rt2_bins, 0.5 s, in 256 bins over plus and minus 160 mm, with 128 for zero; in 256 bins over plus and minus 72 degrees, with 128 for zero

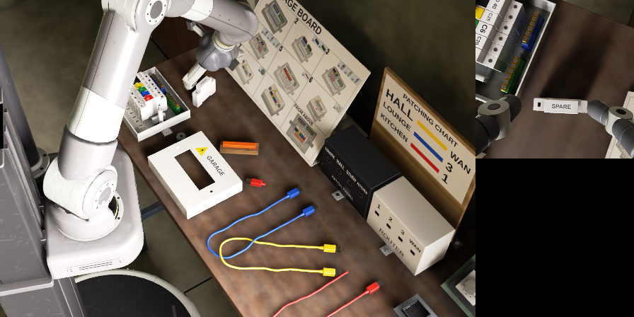R 381 445 109, -28 33 -90, 77 64 0, 71, tips 0 -48 175, 30 125 157, 0 46 178, -30 124 157. Camera 188 -936 1521, 13 60 -79, 98 -20 0

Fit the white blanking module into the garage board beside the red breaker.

0 131 129 107 128 128 128 173 128 138 128 128 128 128 128 118 128 128 128 128
